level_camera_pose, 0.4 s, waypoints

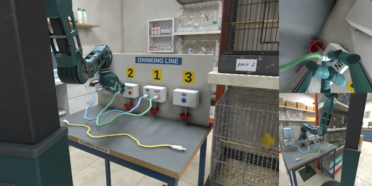R -117 247 1031, 38 72 59, 39 -70 60, 22, tips 0 30 107, 12 7 151, -12 7 151. Base. Camera 1236, 0 24 97, 100 2 0
R471562508538572559539430560022t500500500i500500500m500500500 B500500500

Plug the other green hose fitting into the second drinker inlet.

R470562506537572558539431561042i514508498m486508498
